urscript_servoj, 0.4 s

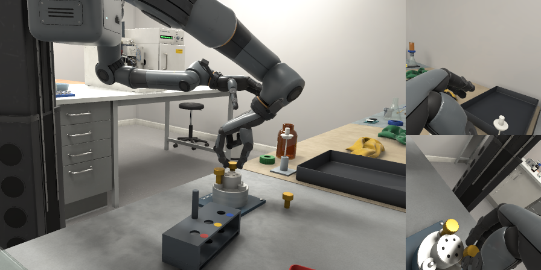R joints 54 49 -74 89 106 -85 -115, 452 -166 97, 0 1 -100, -94 35 0, 16, tips 17 31 123, 25 63 124, 6 65 124, -14 43 56. L joints -12 34 -24 117 -1 -21 75, 541 152 216, 43 -64 -64, -90 -29 -32, 96, tips 17 13 122, 29 -106 123, 6 -107 125, -18 -107 121. Torso joints 772. Base. Camera 342 -971 337, 4 98 -21, 100 -3 4
servoj([0.9444, 0.8510, -1.2876, 1.5555, 1.8465, -1.4850, -2.0020]) # right
rq_move(212) # right
set_thumb([0.017, 0.031, 0.123]) # right
set_index([0.025, 0.063, 0.124]) # right
set_middle([0.006, 0.065, 0.124]) # right
set_ring([-0.014, 0.043, 0.056]) # right
servoj([-0.2016, 0.5870, -0.4262, 2.0452, -0.0251, -0.3734, 1.3127]) # left
rq_move(0) # left
set_thumb([0.017, 0.013, 0.122]) # left
set_index([0.029, -0.106, 0.123]) # left
set_middle([0.006, -0.107, 0.125]) # left
set_ring([-0.018, -0.107, 0.121]) # left
set_torso([0.772])
set_base([0.000, 0.000, 0.0000])

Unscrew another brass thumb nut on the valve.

servoj([1.0791, 0.7091, -1.4880, 1.5974, 1.5960, -1.7276, -2.5676]) # right
rq_move(253) # right
set_thumb([0.017, 0.050, 0.117]) # right
set_index([0.025, 0.057, 0.122]) # right
set_middle([0.006, 0.054, 0.120]) # right
set_ring([-0.013, 0.042, 0.057]) # right
servoj([-0.2031, 0.5883, -0.4260, 2.0491, -0.0249, -0.3743, 1.3132]) # left
set_base([0.000, 0.000, 0.0001])
